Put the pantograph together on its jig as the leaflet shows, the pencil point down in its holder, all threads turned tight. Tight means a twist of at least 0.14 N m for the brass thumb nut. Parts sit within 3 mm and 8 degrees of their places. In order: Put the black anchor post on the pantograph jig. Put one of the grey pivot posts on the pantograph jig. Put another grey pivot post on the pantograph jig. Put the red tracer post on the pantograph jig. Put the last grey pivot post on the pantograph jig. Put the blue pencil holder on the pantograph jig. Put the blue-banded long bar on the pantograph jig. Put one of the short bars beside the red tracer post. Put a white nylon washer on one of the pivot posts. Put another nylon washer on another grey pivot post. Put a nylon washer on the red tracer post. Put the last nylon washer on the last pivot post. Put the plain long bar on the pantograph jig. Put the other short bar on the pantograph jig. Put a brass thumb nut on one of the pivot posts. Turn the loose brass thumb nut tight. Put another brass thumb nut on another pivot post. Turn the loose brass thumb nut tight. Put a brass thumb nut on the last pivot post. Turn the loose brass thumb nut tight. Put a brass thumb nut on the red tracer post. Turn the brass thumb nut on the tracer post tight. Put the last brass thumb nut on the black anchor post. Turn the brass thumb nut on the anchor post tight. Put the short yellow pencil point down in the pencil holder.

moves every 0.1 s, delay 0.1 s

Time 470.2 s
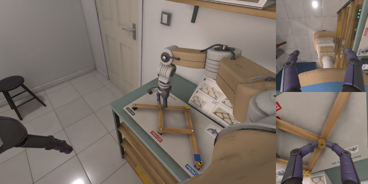C542 R530644377500600500477500597017t500482645i500517646e565555342 L446573268500600499576500565126t500575646i500426647e410497228 E460542

R499498498500518500500
R500498498500517500500
R500498498500511500500
hold
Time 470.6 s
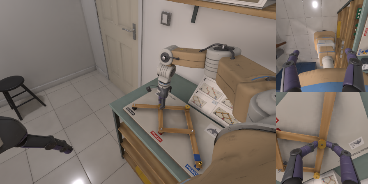C542 R530644377500600500501500600017t500482645i500517646e564555342 L446573268500600499576500565126t500575646i500426647e410497228 E460542

hold
R500498498500504500500
R500498498500508500500
hold
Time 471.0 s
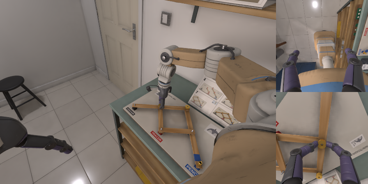C542 R530644377500600500505500600017t500482645i500517646e564556342 L446573268500600499576500565126t500575646i500426647e410497228 E460542

hold
hold
Rt500512496i500482493
Rt500499500i500499500
Rt500498500i500502500
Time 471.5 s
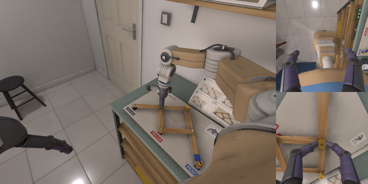C542 R530644377500600500509500600019t500481645i500518646e564556342 L446573268500600499576500565126t500575646i500426647e410497228 E460542

Rt500496500i500504500
Rt500493500i500507500
Rt500493500i500508500
Rt500496500i500505500
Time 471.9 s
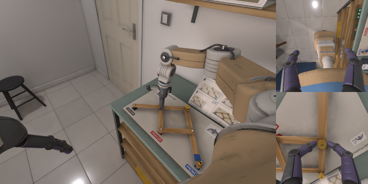C542 R530644377500600500509500600033t500474645i500524646e564556342 L446573268500600499576500565126t500575646i500426647e410497228 E460542

hold
R500492499
R500481499e501489501
R502466498501497500500e505478503
